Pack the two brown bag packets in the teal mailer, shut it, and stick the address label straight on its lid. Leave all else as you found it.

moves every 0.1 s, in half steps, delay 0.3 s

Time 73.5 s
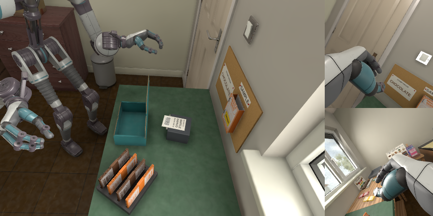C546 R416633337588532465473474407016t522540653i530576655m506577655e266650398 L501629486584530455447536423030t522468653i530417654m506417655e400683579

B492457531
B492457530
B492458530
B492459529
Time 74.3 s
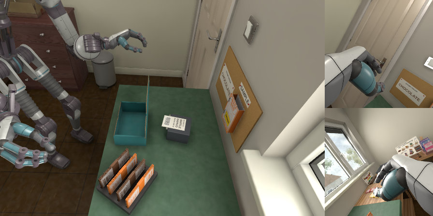C546 R422633326593532481490474404016t522540653i530576655m506577655e264650360 L480629487591530471461536415030t522468653i530417654m506417655e364683561

B493462527
B493463526
B493464526
B493464525
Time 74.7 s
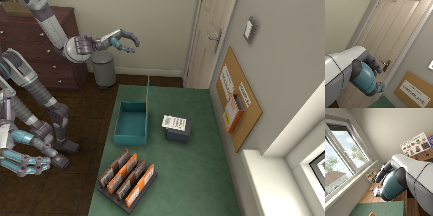C546 R426633320594532489497474404016t522540653i530576655m506577655e265650342 L471629486593530478468536412030t522468653i530417654m506417655e349683550

B493465524
B493466523
B493468523
B494469522
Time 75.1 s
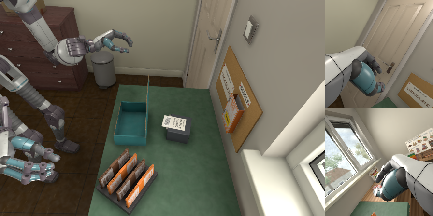C546 R430633316595532496504474404016t522540653i530576655m506577655e268650326 L462629485594530485474536410030t522468653i530417654m506417655e336683540

B494470522
B494471521
B495472520
B495473518
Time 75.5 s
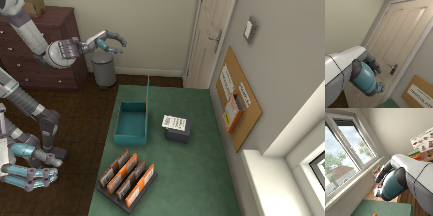C546 R433633313595532502511474404016t522540653i530576655m506577655e271650311 L455629483595530491480536409030t522468653i530417654m506417655e325683529

B495475517
B495477517
B496478516
B496479515
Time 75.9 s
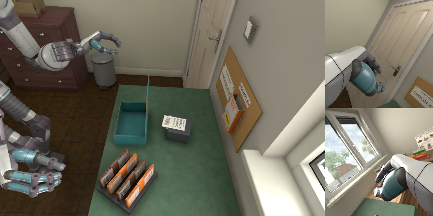C546 R436633310595532507516474405016t522540653i530576655m506577655e275650299 L448629481595530496485536408030t522468653i530417654m506417655e316683520

B496480514
B496482513
B496483512
B497485510
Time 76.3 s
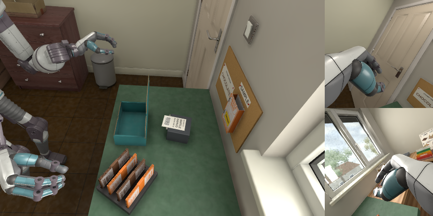C546 R439633308594532511520474406016t522540653i530576655m506577655e278650289 L444629479595530501489536407030t522468653i530417654m506417655e309683512

B497486510
B497488509
B498489508
B498491506
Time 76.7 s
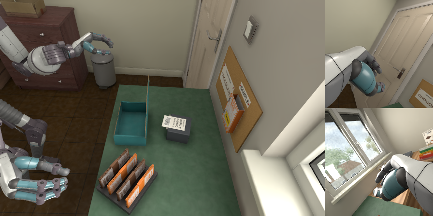C546 R441633306594532515523474406016t522540653i530576655m506577655e281650282 L440629478595530504493536407030t522468653i530417654m506417655e304683506

B499493505
B499494504
B499496503
B499497502
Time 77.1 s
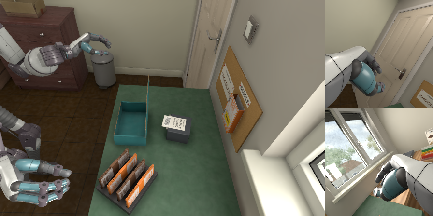C546 R442633305593532517525474407016t522540653i530576655m506577655e283650277 L437629477595530506495536407030t522468653i530417654m506417655e301683501

hold
hold
hold
R512508508496498508500 L514506498498508504500
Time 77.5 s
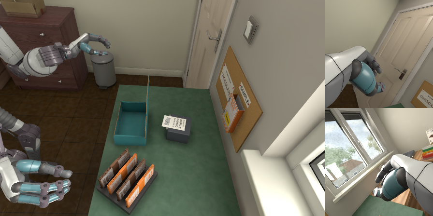C546 R443633305593532517526474407016t522540653i530576655m506577655e284650276 L437629476595530507495536407030t522468653i530417654m506417655e300683500

R522518516490494516500 L530512496498516506500
R536526524484490524500 L548518494498526510500e522484550
R542532528482488530500 L558522491496532514500e531476564
R546532530482488534500 L562522491496534514500e537470572
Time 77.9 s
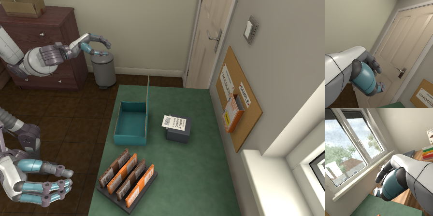C546 R444634306592535518528473408016t522540653i530576655m506577655e285650275 L438630476595531503492535407030t522468653i530417654m506417655e300683500

R544532532482488534500 L562522491496534514500e539466574
R544536532480486534500 L562526491496536514500e541464576
R544534532480486534500 L562524489494536514500e545458576
R546534532480486534500 L562524489494536516500
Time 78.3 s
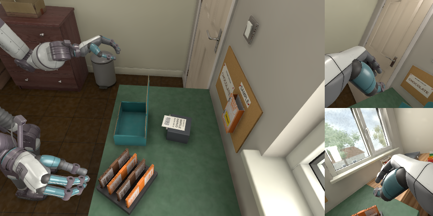C546 R452641312581556519541469414016t522540653i530576655m506577655e298642267 L450635473590539483469531410030t522468653i530417654m506417655e306678511

R548532534482486532500 L564522489496536514500
R548536534482486532500 L564524491496536514500
R546536534482488534500 L564524489496536514500e559436571
R546534534480488534500 L564522489496536514500e563430569
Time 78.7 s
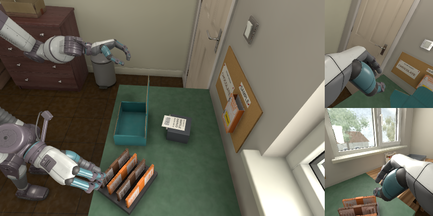C546 R461649318564575516556469423016t522540653i530576655m506577655e315638265 L462640470579548461446524420030t522468653i530417654m506417655e316671525

R546534534480488532500 L564524489496534516500e567428563
R548538534482486532500 L566526489494534516500e569426555
R548538534482486532500 L566524489494536514500
R548536534482488532500 L566522489496536514500
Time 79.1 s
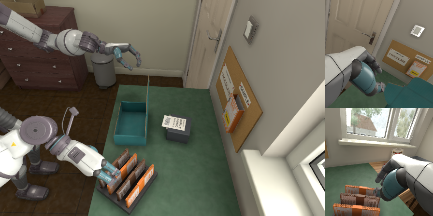C546 R470658325543590510569475433016t522540653i530576655m506577655e333638271 L475645467562553442426516435030t522468653i530417654m506417655e327659538

R544536534482488532500 L564522489496534514500
R538530528484490526500 L554518493496526512500
R528522520488492518500 L540514496498520508500
R514510510494496510500 L520506498
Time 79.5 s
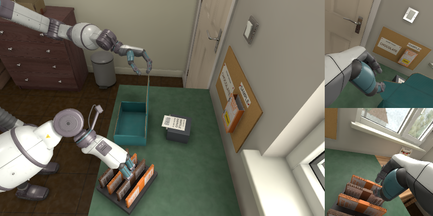C546 R479666331520598501580484442016t522540653i530577655m506577655e350638280 L487651463540557428411506455030t522468653i530417654m506417655e342644548

hold
hold
R498500500 L498500498500500500500
R500504500e498496494
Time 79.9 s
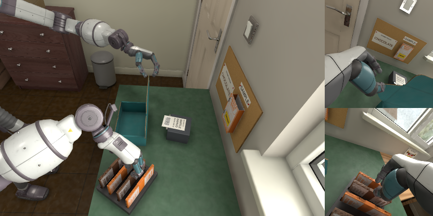C546 R484670335508599494584490447016t522540653i530577655m506577655e361638288 L494653462529557423406500465030t522468653i530417654m506417655e353634550

R500520498
R498536496
R496548496
R496546498
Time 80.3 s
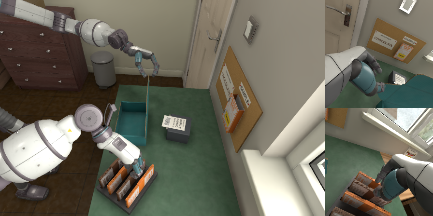C546 R483670335509599494584490447016t522540653i530576655m506577655e361637287 L494653462529557423406500465030t522468653i530417654m506417655e353634550

R498538500
R498530500
R500520500
R500512500
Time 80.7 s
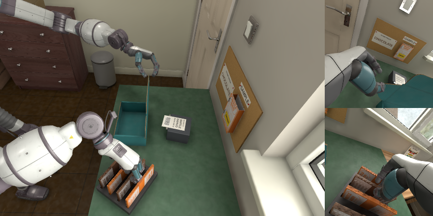C546 R482679334508599494584490447016t522540653i530577655m506577655e359640288 L494653462529557423406500465030t522468653i530417654m506417655e353634550

R500506500
hold
hold
Rt500502500i500498500m500498500
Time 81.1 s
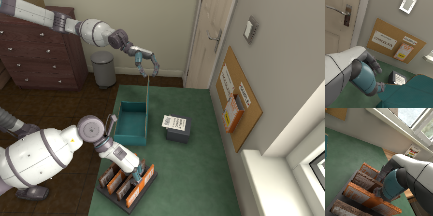C546 R482683334509599494584490447016t522540653i530576655m506577655e358641288 L494653462529557423406500465030t522468653i530417654m506417655e353634550

Rt500506500i500495500m500494500
Ri500495500
Rt500505500i500495500m500494500
Rt500506500i500494500m500494500
Rt500503499i500493499m500493499
Ri500492499m500492498
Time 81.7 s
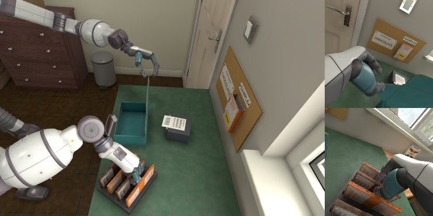C546 R482683334509599494584490447008t522544654i530573655m506572655e358642289 L494653462529557423406500465030t522468653i530417654m506417655e353634550

Rt500509498i500495499m500496498
Rt500515496i500494497m500496497
Rt501520495i500492496m501495497
R500500500i499491496
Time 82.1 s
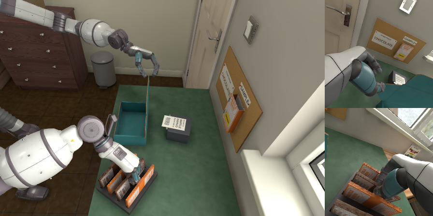C546 R482683334509599494584490447007t522541655i530569656m506568656e358642289 L494653462529557423406500465030t522468653i530417654m506417655e353634550

R500486500t501518495
R500466500e508484492
R500440500m500493497e514476488
R500418502e518472488
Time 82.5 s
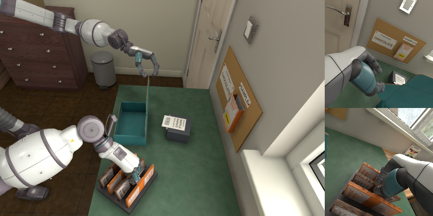C546 R482683334509599494584490447004t522544654i530569655m506569656e358642289 L494653462529557423406500465030t522468653i530417654m506417655e353634550

R500406500e520472490
R500398506500498498500e522470492
R488418530498492496500e516480496
R479442560496486492500e508494502
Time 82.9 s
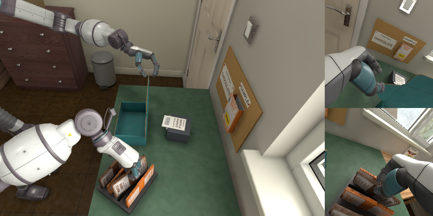C546 R482673334509599494584490447003t522545654i529569655m506569656e360638287 L494653462529557423406500465030t522468653i530417654m506417655e353634550

R473478586496482488500e500512510
R475502600494478484500e496522516
R481520606494476484500e498528524
R487518606494476482500e500528528
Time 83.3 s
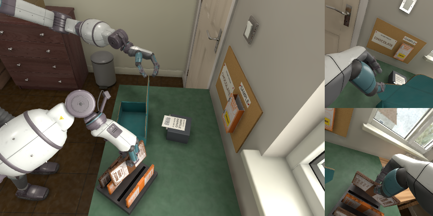C546 R480656340512599494586486452003t522545654i529569655m506569656e363634286 L494653462529557423406500465030t522468653i530417654m506417655e353634550

R491518604496476482500e502528530
R491520606496476482500e504528532
R491518606496476482500e506526534
R491518606494474482500e506526536
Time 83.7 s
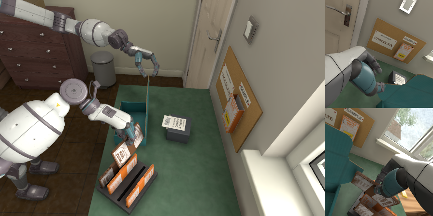C546 R477657361525596492591474467003t522545654i529569655m506569656e363639290 L494653462529557423406500465030t522468653i530417654m506417655e353634550

R491520604494474482500e504526538
R491520604496476482500e506524538
R493518604496476482500e508522540
R493518600496476484500e506522540
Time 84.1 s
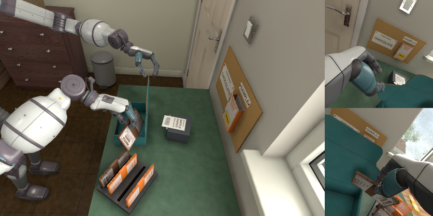C546 R476660383539592494591461484003t522545654i529569655m506569656e364644297 L494653462529557423406501465030t522468653i530417654m506417655e353634550

R493514584496480486500e504518534
R495510560498484490500e504512522
R496506530498490494500e502506510
R498502510e500502502 L500500500
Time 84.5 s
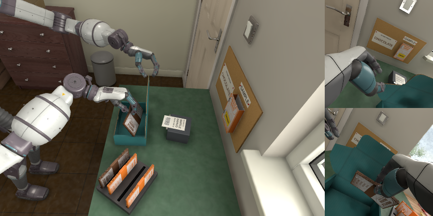C546 R475664405550587498587450501003t522545654i529569655m506569656e366649306 L494653462529558423406500465030t522468653i530417654m506417655e353634550

Re500498500
R500500500502500500500
hold
R502504498
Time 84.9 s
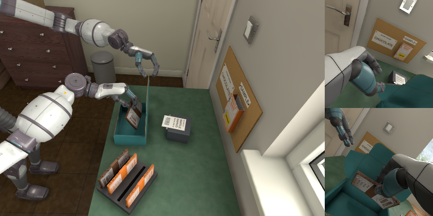C546 R474665413554584500584446508003t521545654i529569655m506569656e367651309 L494653462529557423406500465030t522468653i530417654m506417655e353634550

R508520498
R516540498
R524562498e494512512
R526570498e494512512
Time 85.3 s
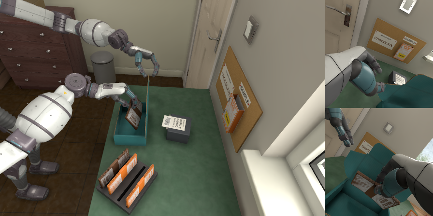C546 R474666413554584501584446508003t521545654i529569655m506569656e367651309 L494653462529557423406500465030t522468653i530417654m506417655e353634550

R520564498e492512512
R510548500e492512510
R504530500e494508508
R502522500e496506506
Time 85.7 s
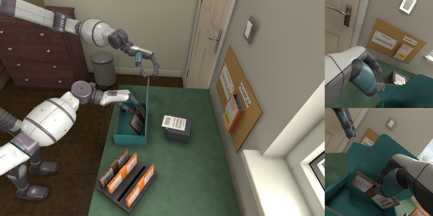C546 R478677412554584500584446508003t521545654i529569655m506569656e365653311 L494653462529558423406500465030t522468653i530417654m506417655e353634550

hold
hold
R500500500
hold
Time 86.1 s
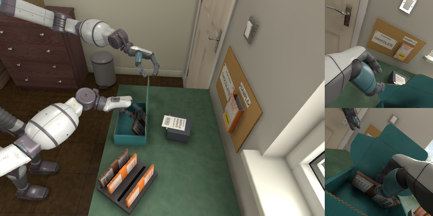C546 R480684412554584501584446508003t521545654i529569655m506569656e364655313 L494653462529557423406501465030t522468653i530417654m506417655e353634550

Rt501516495i500491497
R498502500t501509496i500496498m500499498
R494506500t500497499i501507500m500508499
R488512500t500489499i500514500m500513499
R484516502500502504500t500487500i500514501m500513500
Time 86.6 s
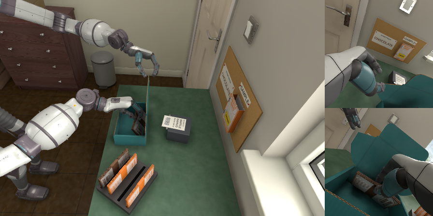C546 R480685412554584501584446508003t521545654i529569655m506569656e364655313 L494653462529557423406500465030t522468653i530417654m506417655e353634550

R486520502500502514500i500508500m500507500
R492520502500500524500t500496500
R498520500500500532500e532478502
R498524500498500536500e536474504
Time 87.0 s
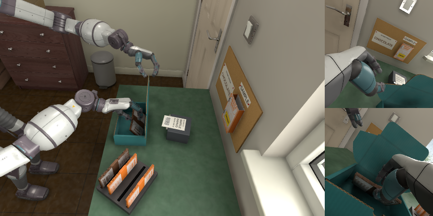C546 R477688413553585500585447507028t521534653i530582655m505583655e362656313 L494653462529557423406500465030t522468653i530417654m506417655e353634550

R498522500498500538500
R492516500500500534500
R484494500500500524500
R476472500
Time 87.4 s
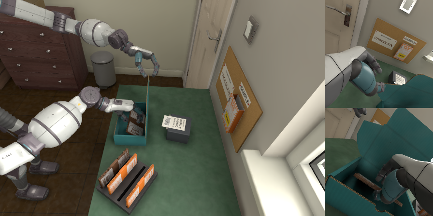C546 R476693413533595500594468508031t521532653i530583654m505583654e367653314 L494653462529557423406500465030t522468653i530417654m506417655e353634550

R480434500500500500500e510482484
R486412494500502494500e512476480
R494406470500508492500e508476474
R493424444502516496500e496482466
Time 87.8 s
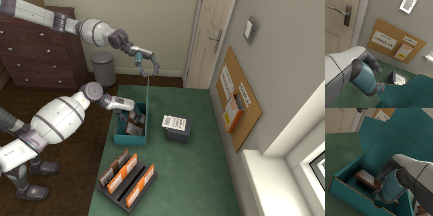C546 R471691413519598500598481508031t521532653i530583654m505583654e371650314 L494653462529557423406500465030t522468653i530417654m506417655e353634550

R495450416502526500500e486488460
R497468404502530502500e482490460
R499478396502532502500e478492458
R499480394502532502500e476490458
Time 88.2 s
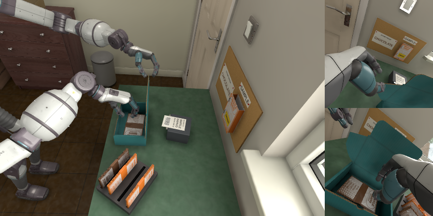C546 R470673405523597499597477500031t521532653i530583654m505583654e371646309 L494654462528557423406500465030t522468653i530417654m506417655e353634550

R497482394502534502500e478488460
R497482392500534504500
R495488394500532506500
R493496394502528508500
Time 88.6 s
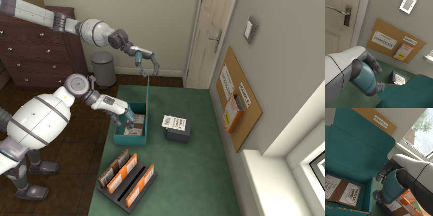C546 R469668384521598496595478478031t521532653i530583654m505583654e367644300 L494653462529557423406500465030t522468653i530417654m506417655e353634550

R487512394502526510500e466486454
R483520398502522510500e466482454
R485520416502516510500e470486462
R487518440502512508500e478492474
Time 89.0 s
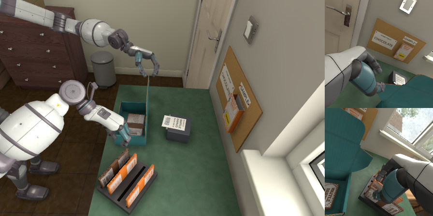C546 R468667362516599494589483457031t521532653i530583654m505583654e361642292 L494653462529557423406500465030t522468653i530417654m506417655e353634550

R494508470
R498504490500502502500
hold
hold
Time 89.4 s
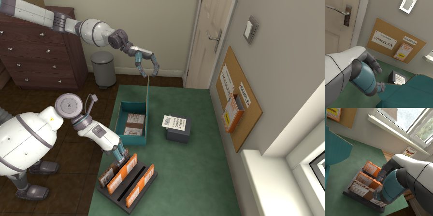C546 R465671346510599495584489447031t521532653i530583654m505583654e355639284 L494653462529558423406500465030t522468653i530417654m506417655e353634550

R500518502t500503500i500499500m500498500
R500536500t500506500i500496500m500495500
R500548500t500506500i500496500
R500544500t500505500i500495500m500495500
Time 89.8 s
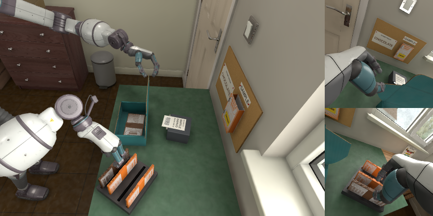C546 R464671346509599495584489447031t521532653i530583654m505583654e354639283 L494653462529557423406500465030t522468653i530417654m506417655e353634550

R498536502t500501500i500499500m500499500
R498528502t500505498i500497499m500498499
R498520500t500501500i500498500m500499500
R500514500t500503500i500498500
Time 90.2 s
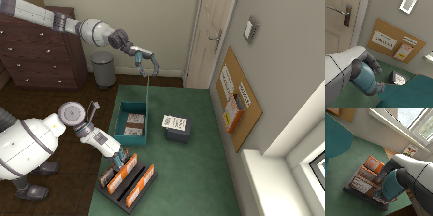C546 R464680346509599495584490447018t522539653i530578655m506577654e352642284 L494653462529557423406500465030t522468653i530417654m506417655e353634550

Rt500506499i500496499m500498500
Rt500499500i500500501m501500500
hold
Rm500501500
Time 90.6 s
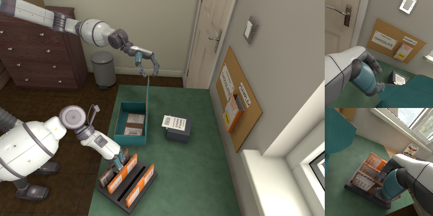C546 R464684346509599495584489447014t522542653i530576654m506576654e351643285 L494653462529557423406500465030t522468653i530417654m506417655e353634550

Rt500500501i500497499m499499500
Rt500504500i500493499m499496500
Rm500496500
Rt500505500i500495500m500495500
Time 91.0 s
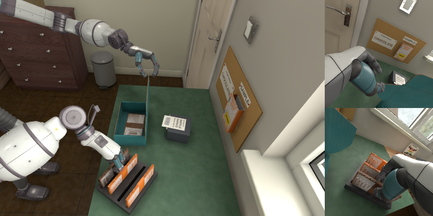C546 R464684346509599495584489447015t521541653i530576655m506576654e351643285 L494653462529557423406500465030t522468653i530417654m506417655e353634550

Ri500495500m500495500
Rt500506500i500494500m500495500
Rt500502499i500493499m500494499
Ri500498499m500493499
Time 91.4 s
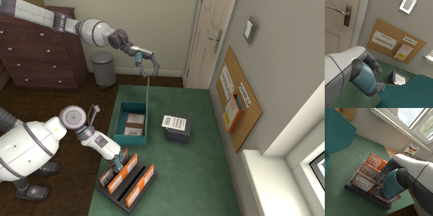C546 R464684346509599495584489447008t521543654i530571655m505572655e351643285 L494653462529557423406500465030t522468653i530417654m506417655e353634550

Rm501493499
Rm501493499
Rt500507499i500496499m501498499
Rt500511497i500493498m500497498
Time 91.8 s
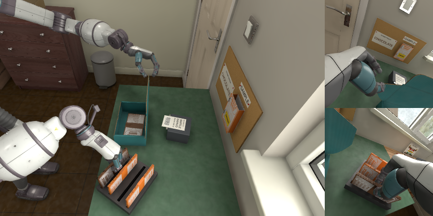C546 R464684346509599495584489447008t522540654i530569655m505567655e351643285 L494653462529557423406500465030t522468653i530417654m506417655e353634550

Rt500516496i499490497m500496497
Rt500517495i499490497m500494497
R500498500
R500486500
R500468500e510484494
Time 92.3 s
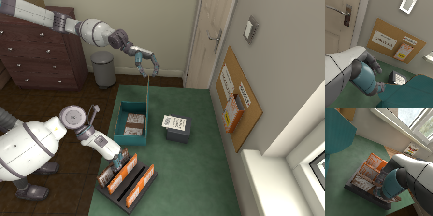C546 R464684346509599495584489447005t522541654i530567655m505567655e351643285 L494653462529557423406500465030t522468653i530417654m506417655e353634550

R500442500e516476490
R500420498t501516495
R498408500
R500402506
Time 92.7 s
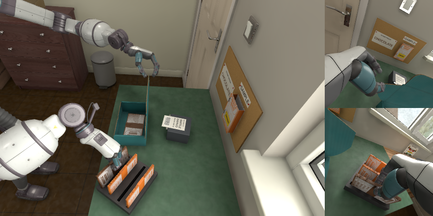C546 R464679346509599495584489447005t522542654i530566655m505567655e352642285 L494653462529557423406501465030t522468653i530417654m506417655e353634550

R502416532498492496500e534478506
R507440562496484490500
R509476586494478484500
R511504598494474480500
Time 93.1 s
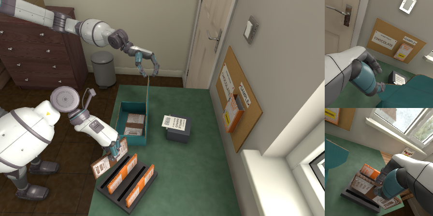C546 R464660347510599495584489448004t522542654i530567655m505566655e356637283 L494653462529557423406501465030t522468653i530417654m506417655e353634550

R511520604492472480500e514522532
R511520602492472480500e514518532
R511518604494472480500e512520534
R511520602496472478500e508524536
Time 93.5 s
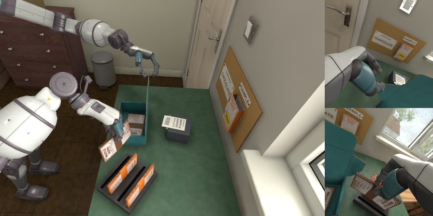C546 R467656365522597493590477463004t522542654i530567655m505566655e361638288 L494653462529557423406500465030t522468653i530417654m506417655e353634550

R509522604494470478500e510524536
R509522602494470478500e510522536
R511520602494472480500e512518538
R511520598496472480500e512516538
